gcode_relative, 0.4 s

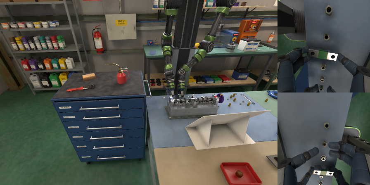R 302 -216 31, 0 0 -100, -98 -17 0, 22, tips 0 -20 129, 12 19 131, -12 19 131. L 297 -113 18, 0 0 -100, 100 -2 0, 63, tips 0 40 142, 12 -43 144, -12 -37 142. Base. Camera 1370 -577 802, -83 4 -56, 6 100 -2

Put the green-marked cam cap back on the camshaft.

T1 G91 G1 X0.0 Y0.0 Z0.0 A0.0 B0.0 C0.0 S21.4
T2 G91 G1 X0.1 Y0.2 Z6.6 A0.0 B0.0 C0.0 S46.4
T2 M100 (thumb) 0.0 -1.1 -0.9
T2 M100 (index) 0.0 2.4 -0.9
T2 M100 (middle) 0.0 0.7 -1.0
